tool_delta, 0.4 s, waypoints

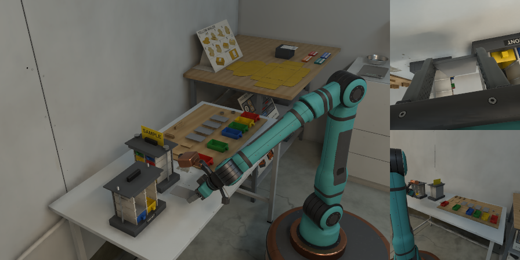R -26 962 1195, -59 74 33, -48 0 -88, 58. Base. Camera 1045, -1 48 88, 100 2 0

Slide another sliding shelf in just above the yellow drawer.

R488604505498500499491 B500500500
